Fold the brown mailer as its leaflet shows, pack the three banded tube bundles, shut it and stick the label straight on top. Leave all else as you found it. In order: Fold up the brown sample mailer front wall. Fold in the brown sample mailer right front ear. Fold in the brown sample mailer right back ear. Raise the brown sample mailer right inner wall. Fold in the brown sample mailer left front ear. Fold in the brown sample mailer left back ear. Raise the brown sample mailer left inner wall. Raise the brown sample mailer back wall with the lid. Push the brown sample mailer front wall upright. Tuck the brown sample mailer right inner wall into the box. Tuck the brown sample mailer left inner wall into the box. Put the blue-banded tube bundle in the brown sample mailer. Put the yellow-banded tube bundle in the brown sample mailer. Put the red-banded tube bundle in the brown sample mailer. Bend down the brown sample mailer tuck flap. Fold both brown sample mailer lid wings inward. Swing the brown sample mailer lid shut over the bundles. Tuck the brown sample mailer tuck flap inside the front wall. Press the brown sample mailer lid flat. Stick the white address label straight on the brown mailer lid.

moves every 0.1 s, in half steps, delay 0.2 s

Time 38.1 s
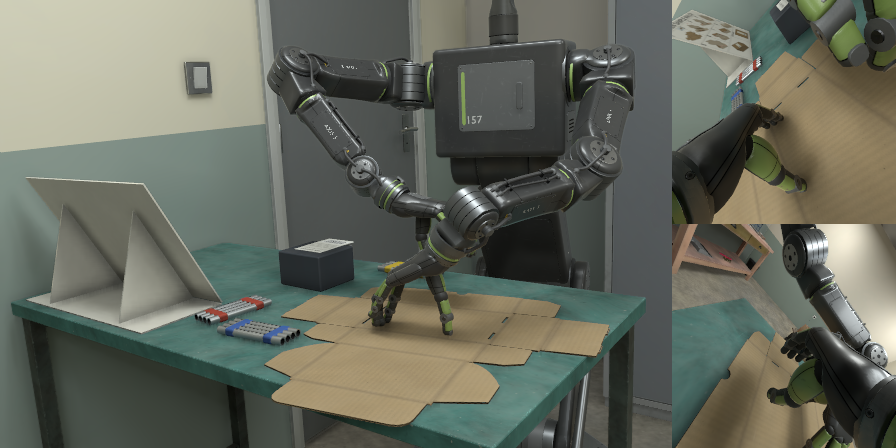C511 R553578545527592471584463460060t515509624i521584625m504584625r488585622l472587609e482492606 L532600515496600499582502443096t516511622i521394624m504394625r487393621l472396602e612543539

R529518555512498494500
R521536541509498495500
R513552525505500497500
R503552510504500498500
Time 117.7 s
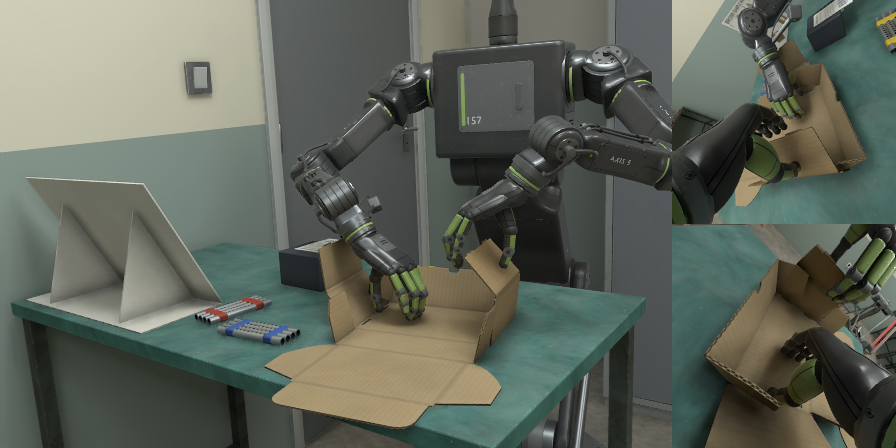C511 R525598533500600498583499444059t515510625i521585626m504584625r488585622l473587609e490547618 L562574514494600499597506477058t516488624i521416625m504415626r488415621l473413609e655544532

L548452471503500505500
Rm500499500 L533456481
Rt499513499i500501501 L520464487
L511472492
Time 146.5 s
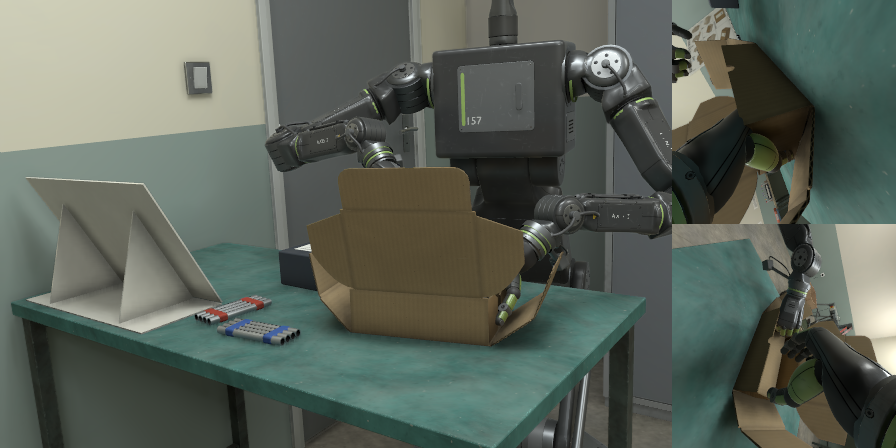C511 R530569550478590463581496442059t515510624i521584625m504585625r488585622l472587609e474532640 L562598508474564427589487456000t512466624i522452625m505454625r488455621l473451609e665566556

R395486480508494476500
R395498480506492472500
R396508482504490473500
R398516486499488476500
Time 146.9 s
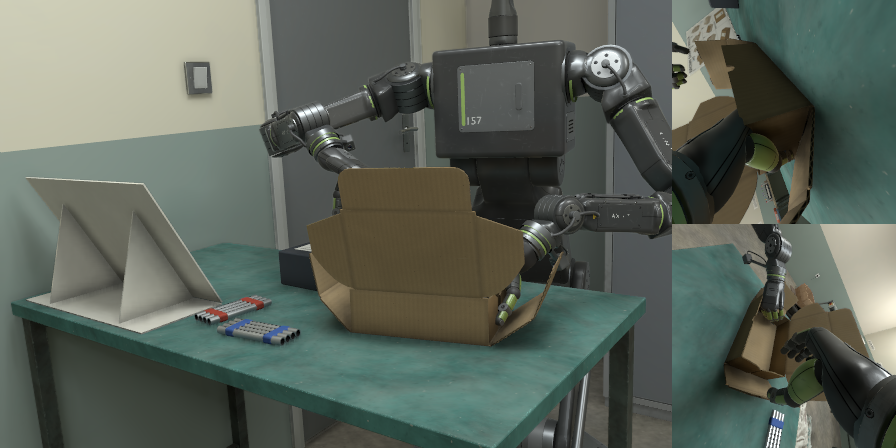C511 R506560547493596471580488441059t515510624i521584625m504585625r488585622l472587609e472526644 L562598508474564427589487456000t512466624i522452625m505454625r488455621l473451609e665566556

R401526488494488480500
R410548492494484488500
R427568495495480496500
R466580495497488504500
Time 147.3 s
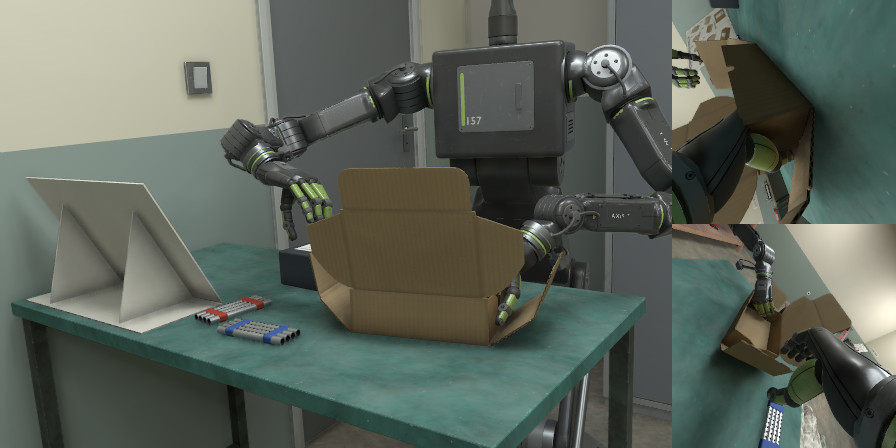C511 R485563544514595471581472448059t515510624i521584625m504585625r488585622l472587609e473529639 L562598508474564427589487456000t512466625i522453625m505454625r488455621l473451609e665566556

R497582495500498509500
R507568496501502511500
R507548496500502509500e505512502
R505526497500500504500e501502502
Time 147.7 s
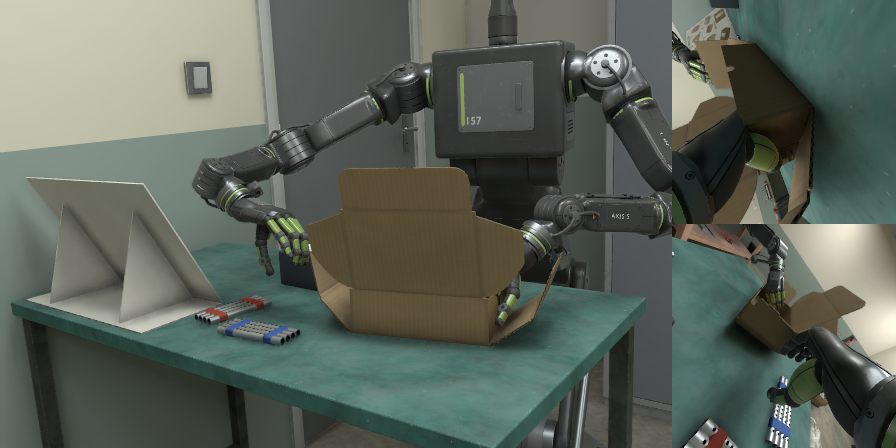C511 R476578544518594470585470457059t515510624i521584625m504585625r488585622l472587609e477535631 L562598508474564428589487456000t512466625i522453625m505454625r488455621l473451609e665566556

hold
hold
hold
R510514493496502497500
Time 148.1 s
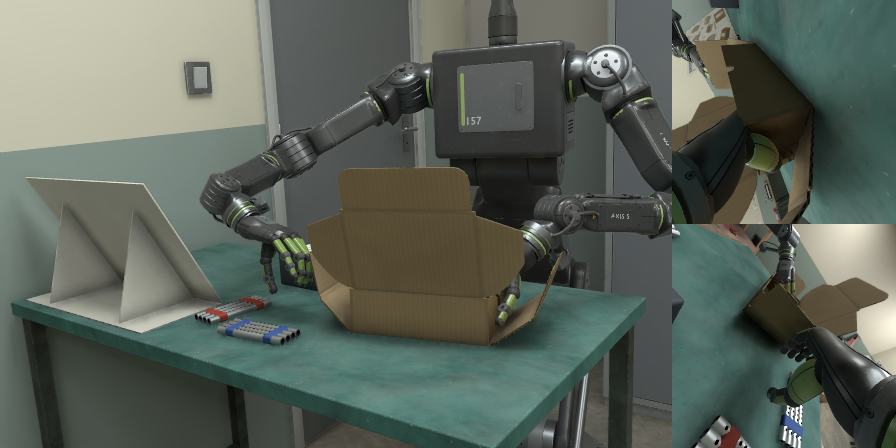C511 R477587544514594470586474457059t515510624i521584625m504585625r488585622l472587609e478537631 L562598508474564428589487456000t512466625i522453625m505454625r488455621l473451609e665566556

R522526486491502496500
R538522482481504499500
R551506480474508502500
R554490483470510502500
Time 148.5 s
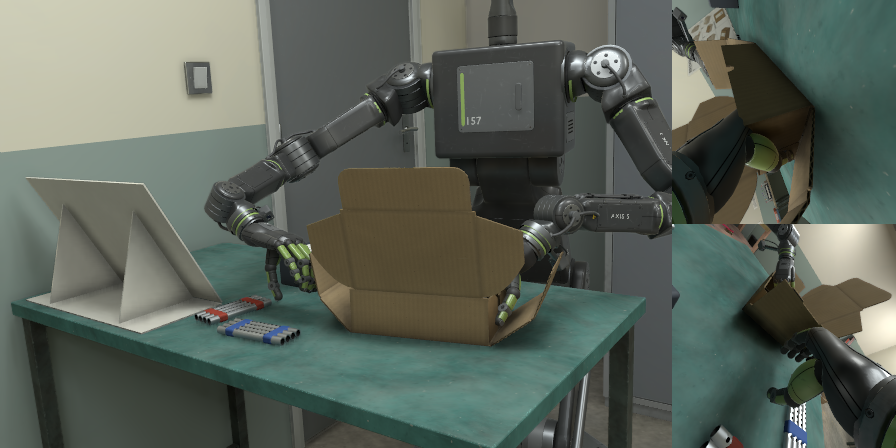C511 R480590541515592465585470457059t515510624i521584625m504585625r488585622l472587609e479539631 L562598508474564428589487456000t512466625i522453625m505454625r488455621l473451609e665566556

R553478484468512503500
R552472482471512501500
R552468479476508501500
R553468477482506500500e502504512
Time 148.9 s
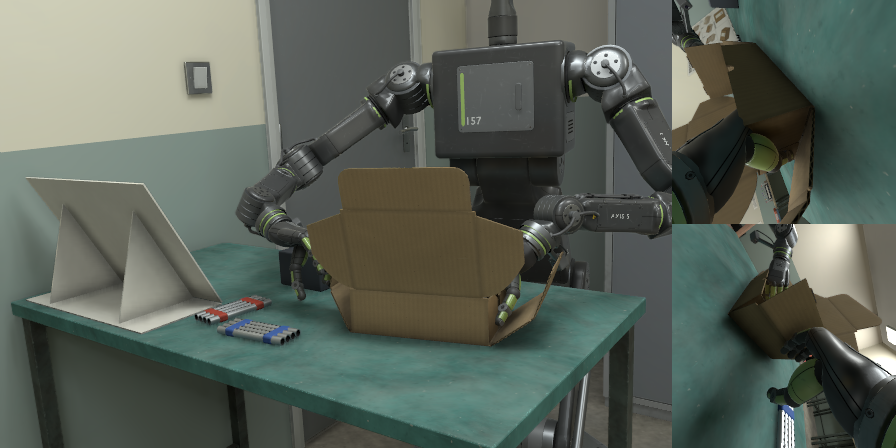C511 R491587537509582444582463458059t515510624i521584625m504584625r488585622l472587609e481545642 L562598508474564428589487456000t512466625i522453625m505454625r488455621l473451609e665566556

R553470477488504499500
R555476476494502501500i500502500
R559488474496502502500
R560514473i501515501
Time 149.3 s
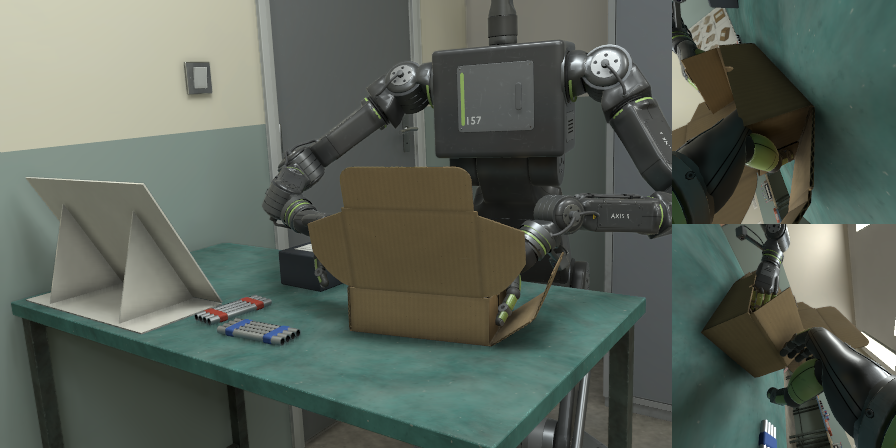C511 R501580532505575434581458459055t515510624i520576625m504584625r488585622l472587609e481547645 L562598508474564427589486456000t512467625i522453625m505454624r488455621l473451609e665566556

R547540478501498502500i502513500
R527546486504498503500i502508500
R511540494505500504500
R501522497503500505500i501500500
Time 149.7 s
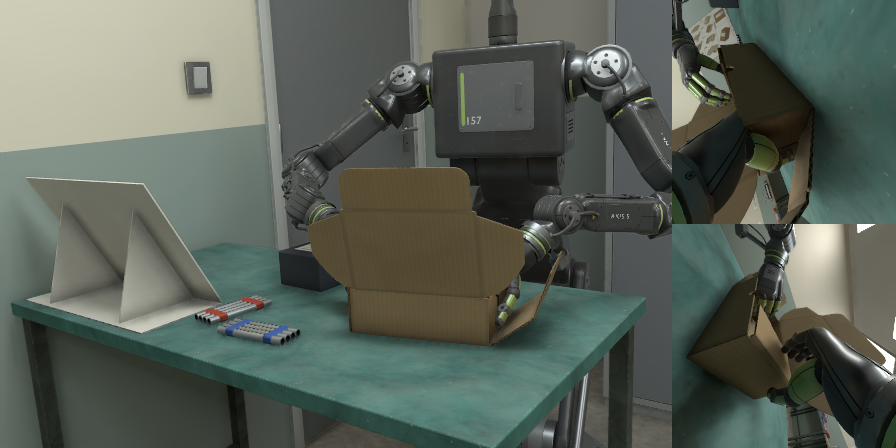C511 R512583528505574433581458459061t515510624i521588625m504584625r488585622l472587609e483549642 L562598508474564427589487456000t512467625i522453625m505454624r488455621l473451609e664566556

R499508498i501497500
Ri500496500
Ri500495500
Ri500494500
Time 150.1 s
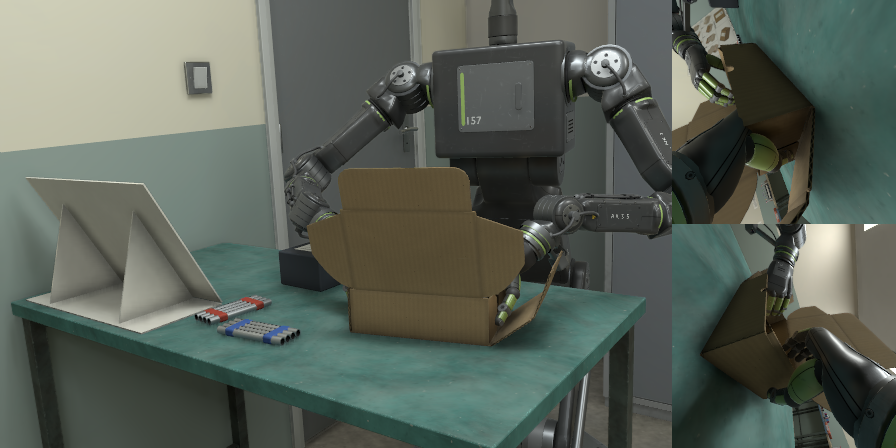C511 R512587528503575434582461459063t515510624i521591625m504584625r488585622l472587609e485551640 L562598508474564427589487456000t512467625i522453625m505454624r488455621l473451609e664566556

Ri501493501
R502504495501502506500t500505500i500498501m500495500r500495500l500494500 Lt505474490i498512495m500504498r500501500
R511506490500502513500 Lt507465484i497517492m500507496r501502499
R511508490499502516500m500495500r500495500l500495500 Lt507464483
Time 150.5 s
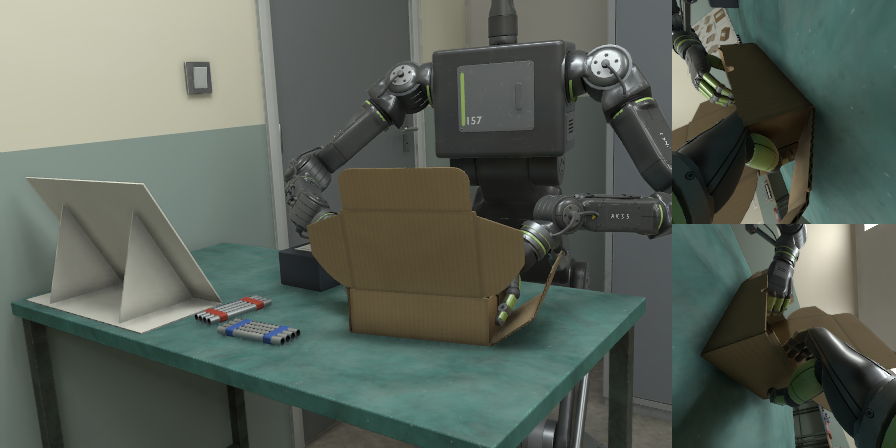C511 R513587527503575434582461458061t515510624i521588625m504584625r488584622l472587609e485551640 L562598508474564427589486457000t512467625i522453625m505454624r488455621l473451609e664566556

R505510493499504516500t500499500i500501500m500495500r500495500l500495500e487482493
R500508496500504518500t501506500i500497500m500499500r500500499l500501500
R496508497499502519500t501512499i500494500m500499500r500501500l500501500
R495508498499502519500t500507499i500497500l500502500
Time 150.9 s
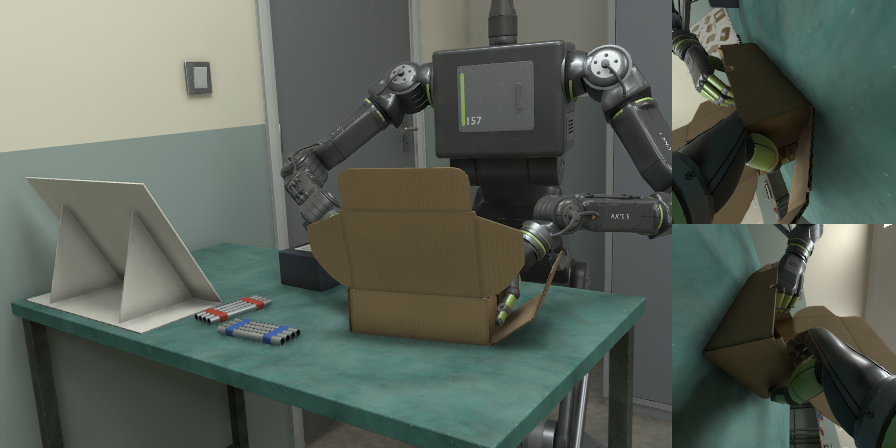C511 R514589526492574434585471457056t515512624i521589626m504579625r488578622l472579609e483548639 L562598508474564427589487457000t512466624i521453625m503455624r489456620l473451609e664566556

R496506497500502518500t500506500i500495500m500497500r500499500l500498500
R498506496499502516500t500505500i500493500m500495500r500497500
R496506497498502517500t500506499i500492500m500495499l500497500
R496506497499502519500t500508499i500492500m500494499r500497500l500497500
